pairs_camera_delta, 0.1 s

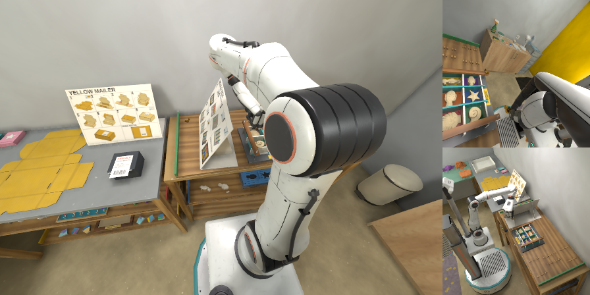R 146 -89 608, 8 68 73, 81 38 -44, 0, tips 21 57 176, 23 76 178, 9 64 89, -14 61 79, -31 59 72. Base. Camera 652, 0 -64 -76

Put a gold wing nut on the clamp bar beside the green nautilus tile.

position x=+15 y=+27 z=+23 rotation rx=-0.9 ry=+9.8 rz=+11.5 thumb thumb_x=+2 thumb_y=+17 thumb_z=-6 index index_x=+3 index_y=-17 index_z=-6 middle middle_x=+0 middle_y=+0 middle_z=+0 ring ring_x=+0 ring_y=+0 ring_z=+0 little little_x=+1 little_y=+0 little_z=+0 | base forward=+0 left=+0 turn_left=+0.0
